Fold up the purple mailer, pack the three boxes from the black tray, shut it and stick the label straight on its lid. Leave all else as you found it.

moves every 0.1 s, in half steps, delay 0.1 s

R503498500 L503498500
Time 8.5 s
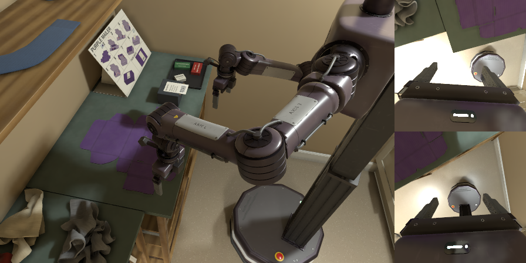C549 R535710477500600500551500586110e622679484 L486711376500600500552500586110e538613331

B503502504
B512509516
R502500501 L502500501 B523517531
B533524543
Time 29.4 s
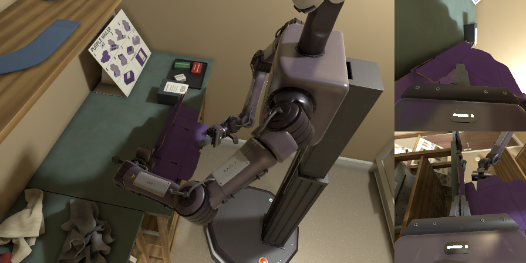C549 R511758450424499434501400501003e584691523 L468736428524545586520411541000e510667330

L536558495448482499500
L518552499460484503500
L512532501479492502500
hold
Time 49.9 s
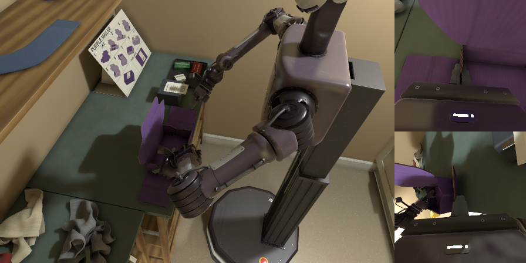C549 R494742487440559446516575564010e593657548 L465755414432573512518500598002e503660335

R454490418489526524528
R455496424492528524500
R469496442499518514500 L506516502500502500500
R479502454505506504500
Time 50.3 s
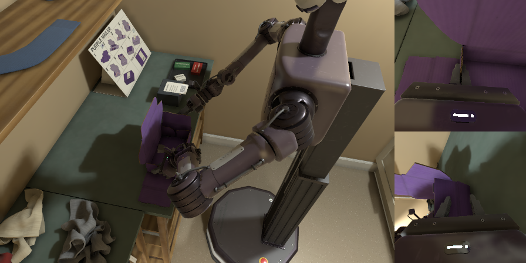C549 R484739471422544455513582556046e588669542 L465755414432573512518500598002e503661335

R480504460506500499500
R479506462508500499500
R484506471521500496500e468510489
R493506482533500492500e469500494
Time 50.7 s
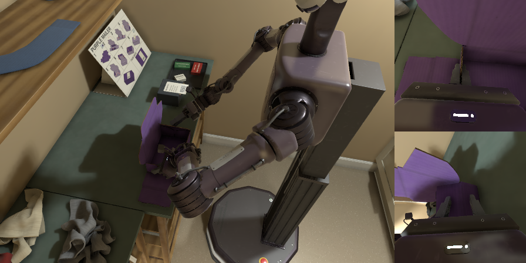C549 R480740464422547459514578561045e583673539 L465755414432573511517501598002e503661335

R497506490537500490500e472500494
R502510491540500490500e470504490
R502514491552500487500e456510482
R500516493562498484500
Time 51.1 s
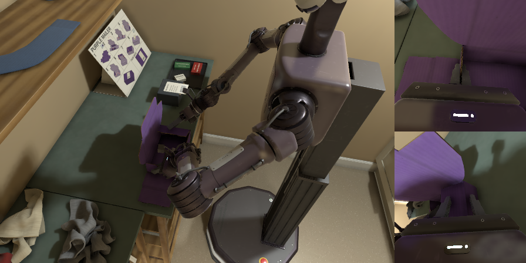C549 R479741461425561475519556581046e575674536 L465755414432572512517501599002e503661335

R501514496558498486500
R501516498550500487500
R502520501541500488500
R500522500534500491500
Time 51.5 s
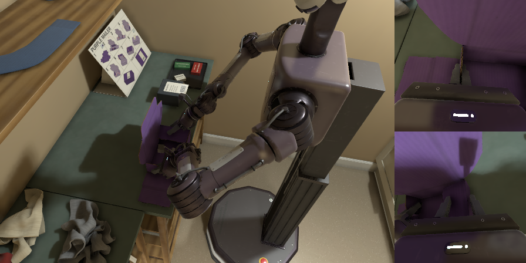C549 R479744460432573502522518596046e565678529 L465755414432572512517500599002e503661335

R504530501524500488500
R507534500513500482500
R507524500
R504510501501500496500
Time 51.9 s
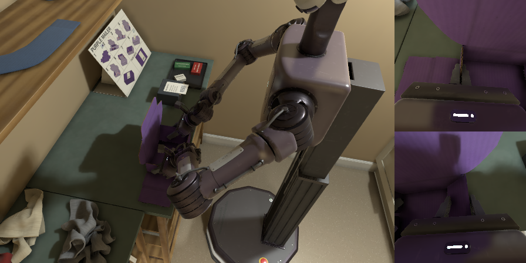C549 R480750460439578513522501597046e563683523 L465755414432572512517500599002e503661335

hold
hold
R501508508502500507486
R501512518505500514463
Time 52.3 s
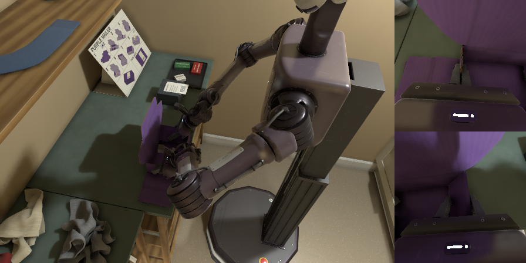C549 R480750460439578513522501597046e563682524 L465755414432572512517500598002e503661335

R502508521
R501502516
R502500511e498492506
R502502514502502501500
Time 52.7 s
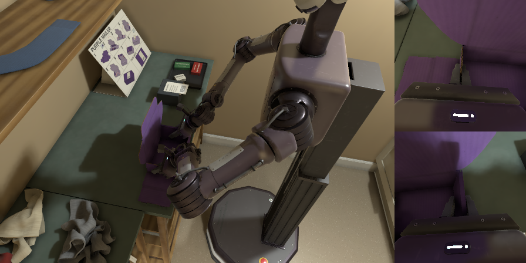C549 R480752463435574513522501598020e561677527 L465755414432573512518500598002e503661335

R502504511
R503506510
R501512508
R501520508
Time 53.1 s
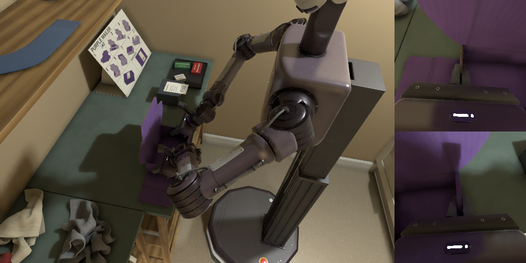C549 R481751464434574513521501598010e561676528 L465755414432572512518500598002e503661335

R501528508502502497497
R501530508
R501524508
hold
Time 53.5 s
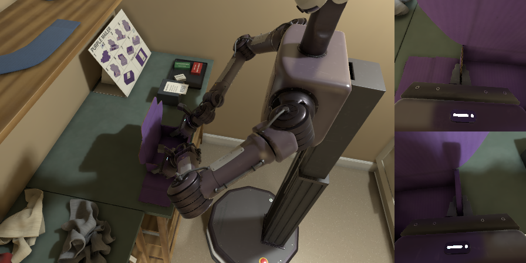C549 R481754464434574513521501598010e561677527 L465755414432572512518500598002e503661335

R501516508
R501510508
R501506508502504501496
R501502508
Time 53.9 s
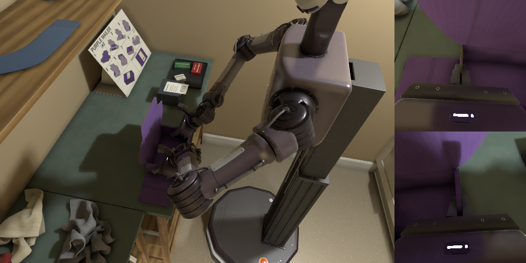C549 R481754464435575513521501598009e561677527 L465755414432572512518500598002e503661335

hold
hold
R500500507 L502500501500500500500
hold
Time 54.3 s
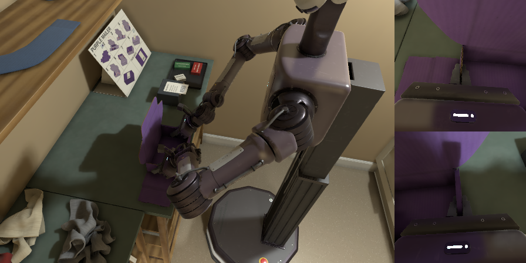C549 R481754464435575513521501598009e561677527 L465755414432573512518500598002e503661335

hold
R501500506
hold
L503498500500500500500
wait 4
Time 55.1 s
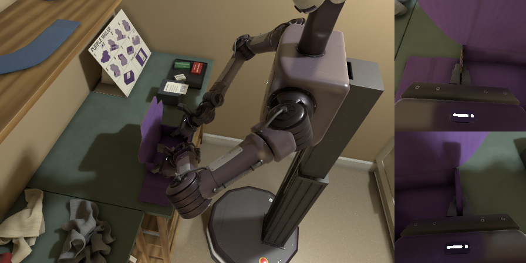C549 R481754465435575514521501598009e561677528 L464755414433573513519500598002e503661335

hold
hold
hold
L503498500500500500524
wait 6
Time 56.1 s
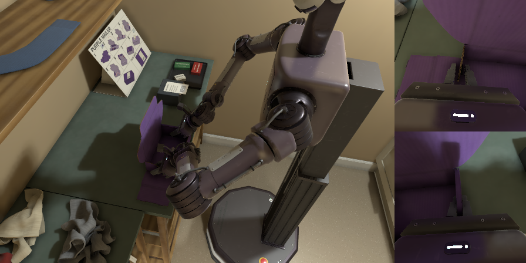C549 R481754465435575515522500597009e561677527 L464754414433573513519500598026e503661335

hold
L503498500
L524478495
L550454487502502501474
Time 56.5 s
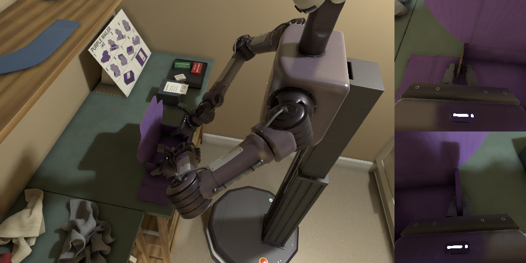C549 R481754465435575515522500597009e561677527 L465754414433573513519500598026e504660333

L553436472509502492500
L544428455518504476500e557456403
L524436441529506462500e573436392
L509452432537510450500
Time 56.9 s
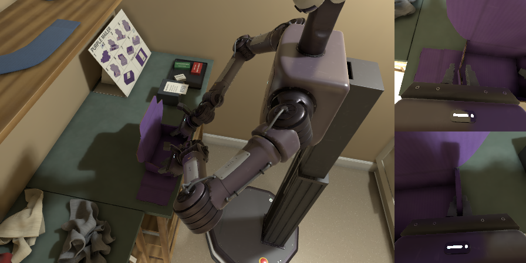C549 R481754465435575515523500597009e561677527 L474742409439577519520492598026e510654320

L500472433541514446500
L497488438541516448500
R501500498496500502500 L488500429540518453500
R502500501492500504500 L477508410537518458500
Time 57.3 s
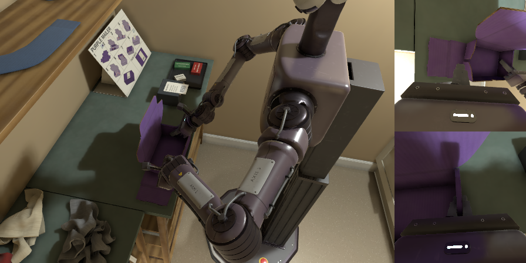C549 R481754465435575515523500597009e561677528 L475735393478583551519453586000e529641303

R502500501489500504500 L472524404527512470500
R502500501488500503500 L471544411516504489500
R502500501488500503500 L483570442507500498500
R502500501488500503500 L494588481
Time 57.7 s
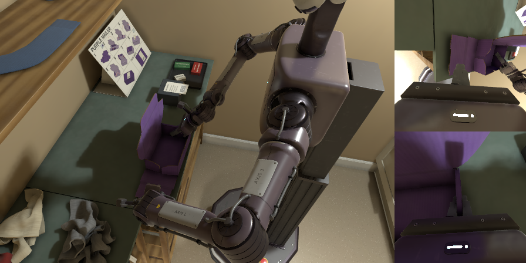C549 R481754465434574509523508597009e564677530 L468743373495575566515436575000e527643304

R502500501490500503500 L504564521506500499500
L511516548514498498500e484518515
R503500500504500501500 L508470553515490506500e510494493
R501500498511500498500 L502438544508482519524e535476474
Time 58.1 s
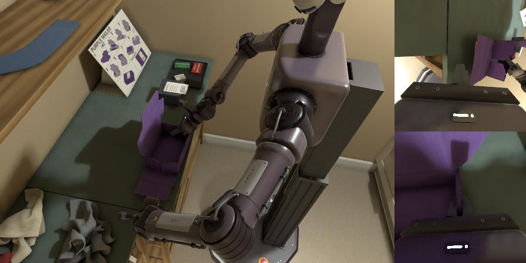C549 R481754466433574506523513597009e565676530 L469752378495570571514430570000e525647306

R502502497517500498500 L502440544509476524500
R501502496517500498500 L501462556515474524540
R501502496511500498500 L502478567519474522540
L502478574522472521531
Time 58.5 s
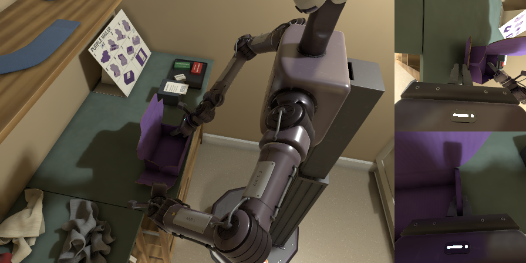C549 R481754465435575515523500597009e562678527 L469742388471561574513426566022e531646302

L504482578523470520500
L506488579520472520500
L505496571509480514500
L502502557
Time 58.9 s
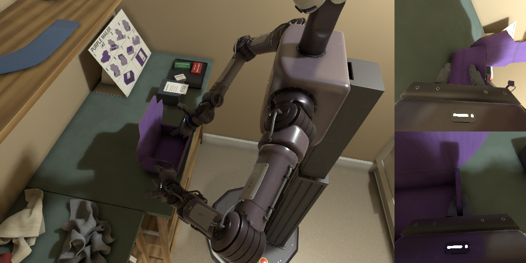C549 R481754465435575515523500597009e562678527 L469739405448544573511419557046e527655307

L500504547495498504500e474522525
R502500497 L498504546493500502500
L498504539483500502500
L502506524469500504500
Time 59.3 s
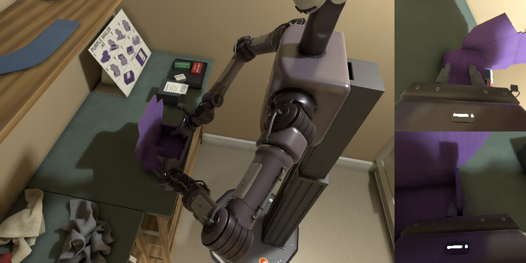C549 R480754466436575516524500597009e562678527 L469740414445546570512421561045e523659311

L506508512462500507500
L507508508460502507500
L506510509451502508500
L506514509440502510500e459510542
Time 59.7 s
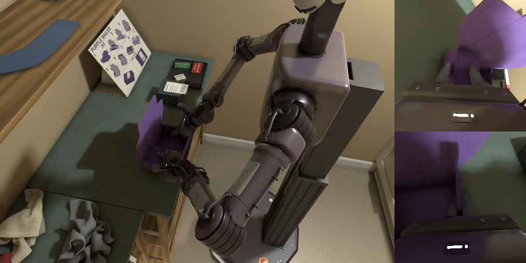C549 R481754466436575516524500597009e562678527 L469741417442560555516442580046e519659314

L505516506440502510500
L504516505447500510500
L502518501457500508500
L502522501464500505500
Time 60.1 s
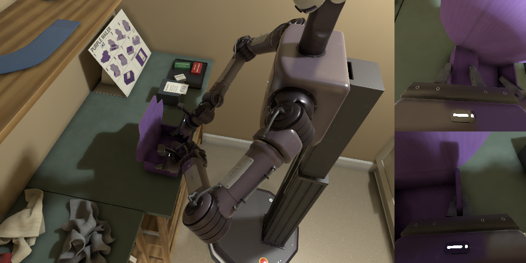C549 R481754465435575516524500597009e562678527 L469744418437572527519481596046e512663324

L506528499471502498500
L508534499477502490500
L508530496487500490500
hold
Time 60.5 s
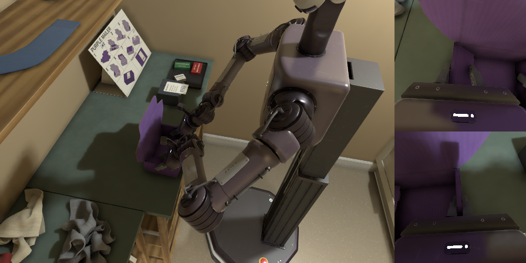C549 R481754465436575515523500597009e562678527 L470749418438578513519499598046e511669330

L503504500498500499500
hold
hold
L499506494502500507486
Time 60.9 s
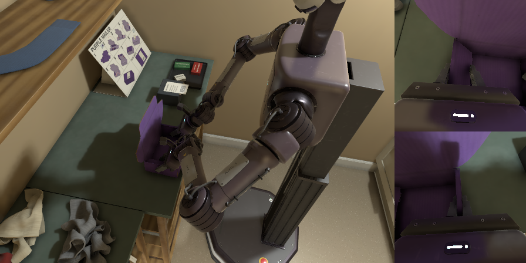C549 R481754465435575515523500597009e562678527 L470750418439579512519500598046e511670330

L495512484502500514490
L494508481500500510463
L496502485
L498500489
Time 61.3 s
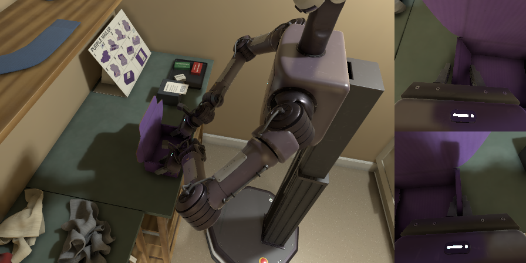C549 R481754465435575515523500597009e562678527 L469752416435575513520500598036e509666330

L499498492
L498498489
L498504489
L499510494e494502508
